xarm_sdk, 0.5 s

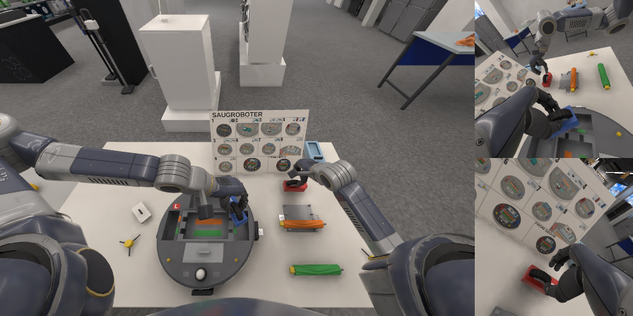R 445 -251 97, 0 0 -100, 100 -2 0, 32, tips 15 23 125, 24 70 125, 6 70 125, -10 40 66, -22 39 60. L 288 5 179, -22 -13 -97, -50 87 0, 13, tips 15 -33 125, 24 -61 125, 7 -61 126, -10 -43 56, -22 -41 51. Base. Head 0 52. Camera 108 0 665, 61 0 -79, 0 -100 0
right.set_servo_cartesian([445.0, -251.4, 96.6, 179.9, 0.0, 88.8])
right.set_gripper_position(284)
right.move_thumb(15.1, 23.1, 124.5)
right.move_index(23.6, 70.3, 125.3)
right.move_middle(6.2, 70.0, 125.3)
right.move_ring(-9.9, 40.3, 65.8)
right.move_little(-21.6, 39.0, 59.7)
left.set_servo_cartesian([288.4, 5.1, 179.2, -179.8, -14.8, -150.0])
left.set_gripper_position(112)
left.move_thumb(15.3, -33.2, 124.6)
left.move_index(24.2, -60.7, 125.3)
left.move_middle(6.6, -61.1, 125.6)
left.move_ring(-9.9, -42.7, 56.0)
left.move_little(-21.8, -41.2, 51.0)
base.move(0.0, 0.0, 0.0)
head.move(0.1, 52.0)

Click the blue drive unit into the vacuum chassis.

right.set_servo_cartesian([445.0, -251.1, 96.9, 179.8, 0.0, 88.9])
right.set_gripper_position(287)
right.move_thumb(15.2, 22.8, 124.6)
right.move_index(23.6, 69.9, 125.8)
right.move_middle(6.2, 70.6, 125.8)
right.move_ring(-10.0, 40.4, 65.4)
right.move_little(-21.4, 39.0, 59.8)
left.set_servo_cartesian([261.8, -15.8, 166.0, -179.6, -15.0, -171.8])
left.set_gripper_position(4)
left.move_thumb(17.6, -53.8, 117.4)
left.move_index(22.5, -50.6, 122.5)
left.move_middle(6.1, -50.7, 121.2)
left.move_ring(-10.1, -42.9, 55.9)
left.move_little(-21.2, -40.8, 51.3)
base.move(-0.1, 0.0, 0.0)
